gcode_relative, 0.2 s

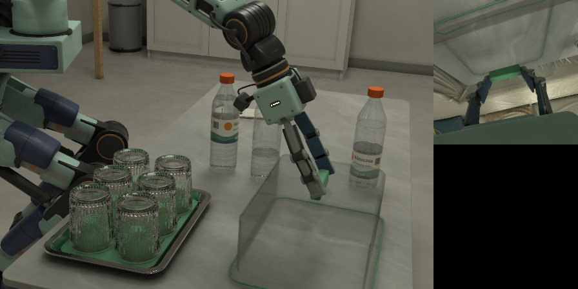R 619 -562 592, 47 -19 -86, 37 93 0, 79. Base. Camera 384 -1471 1005, 6 93 -37, 100 -5 4

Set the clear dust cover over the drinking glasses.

G91 G1 X-2.1 Y0.5 Z8.4 A0.0 B0.0 C0.0 S65.4
